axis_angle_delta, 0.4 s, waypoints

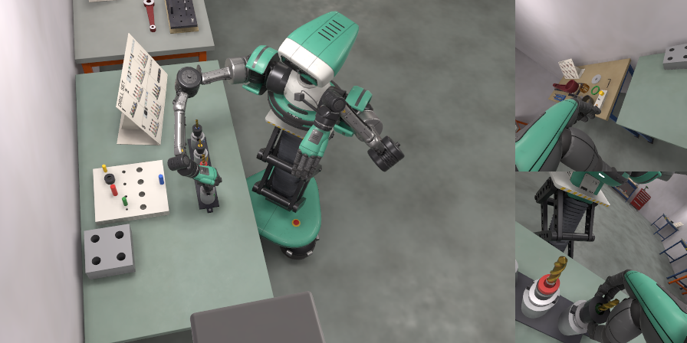R 472 -186 142, 0 -1 -100, -60 80 -1, 35, tips 15 21 124, 24 71 126, 6 69 125, -10 43 56, -22 42 51. L 437 155 539, 0 0 -100, -100 0 0, 96, tips 15 12 123, 21 -106 124, 4 -106 125, -13 -107 122, -28 -104 102. Base. Camera 1299 336 1834, -49 -19 -85, -47 88 8

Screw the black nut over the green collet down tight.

right position: 0.1 -0.4 -0.1; rotation: 0.01 -0.01 -1.00 44.0; gripper: 2.0; thumb: 0.3 1.3 -0.3; index: -0.1 -0.9 -0.2; middle: 0.0 -0.8 -0.2; ring: 0.0 0.0 0.0; little: 0.1 0.0 0.0
left position: 0.0 -0.1 0.0; rotation: 0.99 0.02 0.12 0.1
base: 0.0 0.0 0.0
